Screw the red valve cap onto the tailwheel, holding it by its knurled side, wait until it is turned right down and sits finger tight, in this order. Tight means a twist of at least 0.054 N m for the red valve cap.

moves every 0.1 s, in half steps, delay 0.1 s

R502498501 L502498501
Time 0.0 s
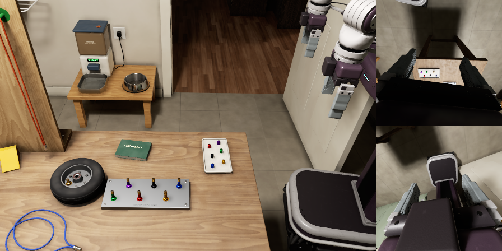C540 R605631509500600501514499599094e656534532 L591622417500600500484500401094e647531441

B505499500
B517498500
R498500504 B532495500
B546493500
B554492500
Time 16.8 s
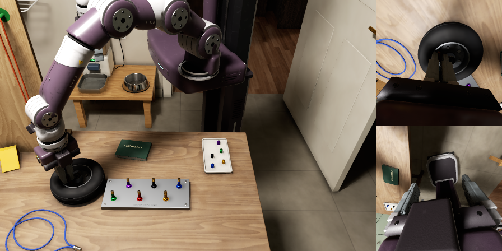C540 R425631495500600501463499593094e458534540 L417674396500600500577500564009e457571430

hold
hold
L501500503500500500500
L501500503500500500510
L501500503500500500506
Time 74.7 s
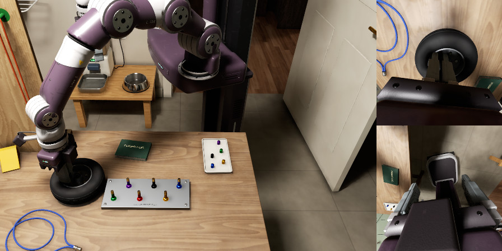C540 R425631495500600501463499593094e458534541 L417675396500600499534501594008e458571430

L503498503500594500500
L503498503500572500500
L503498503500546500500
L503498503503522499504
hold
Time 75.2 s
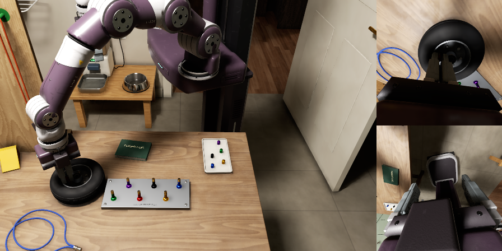C540 R425631495500600501463499593094e458534541 L417675396499600499584501554009e458571431

L501498503500500500500
hold
hold
hold
L501498503500500500510
L501498503500500500507
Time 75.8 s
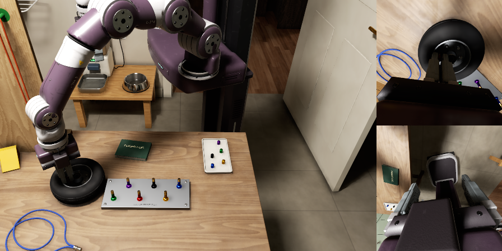C540 R425631495500600501463499593094e458534541 L417675396500600500585500553009e458571430

hold
hold
L501496503500488500500
L501496503500468500500
L502496501500442500500
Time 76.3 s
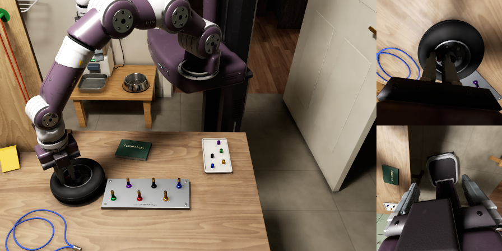C540 R425631495500600501463499593094e458534541 L417675397500600500581500558016e458571430

L502496501498416499500
L501498503498402499500
L501498503500398500500
L501498503500396500500
L501496503498394499500
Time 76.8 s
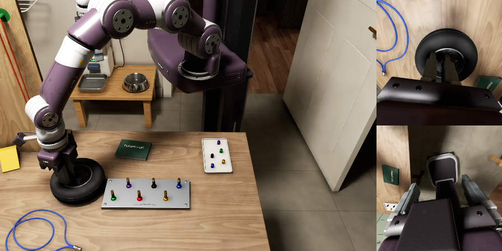C540 R425631495500600501463499593094e458534541 L417675396500600500516500599016e458571430

L501498503498406499500
L501498503500428500500
L501498503500454500500
L501496503500478500500
hold
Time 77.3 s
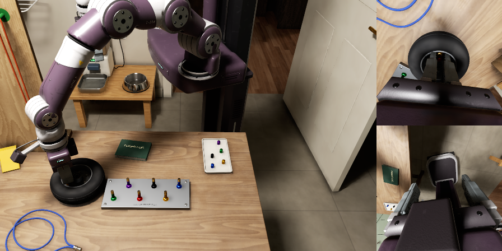C540 R425631495500600501463499593094e458534541 L417675397500600500452500588016e458572430

hold
hold
L502498501498500499491
hold
L501498503
hold
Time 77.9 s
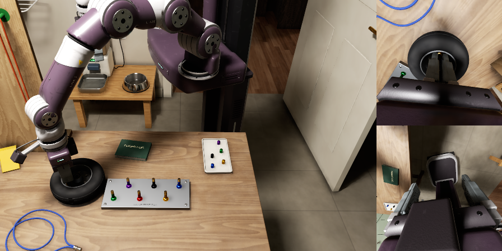C540 R425631495500600501463499593094e458534541 L417675396500600500452501588009e457571431

L501498503500512500500
L501498503502532501497
L501498503502558501500
L501500503500582500500
L501500503499598502500
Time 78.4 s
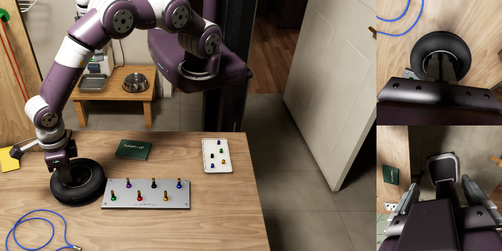C540 R425631495500600501463499593094e458534541 L417675396500600500479500598009e458572430

L501500503499606502500
L501500503502604501500
L501500503503604499500
L500498504500594500500
L500498504500574500500
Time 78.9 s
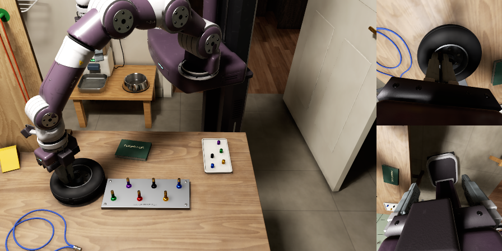C540 R425631495500600501463499593094e458534540 L417675396500600500566500575009e458572430

L500498504502546501500
L501498503502522501500
hold
hold
hold
L501498503500500500507
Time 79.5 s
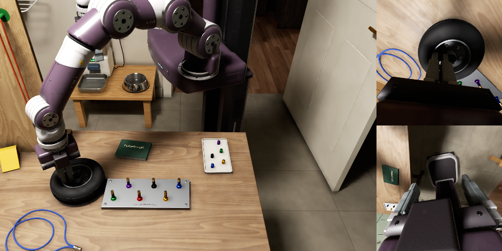C540 R425631495500600501463499593094e458534541 L417675396500600500585500553009e458571430

hold
hold
hold
L501496503500488500500
L501498503500468500500
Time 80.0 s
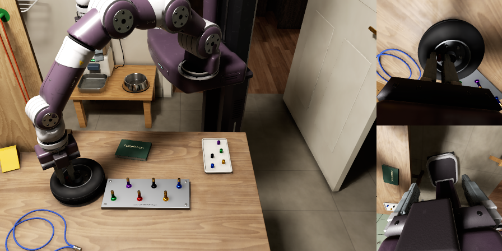C540 R425631495500600501463499593094e458534541 L417675396500600500584500554016e458572430

L501498503500442500500
L501498503498416499500
L501496503498400499500
L501498503500398500500
L501498503500396500500
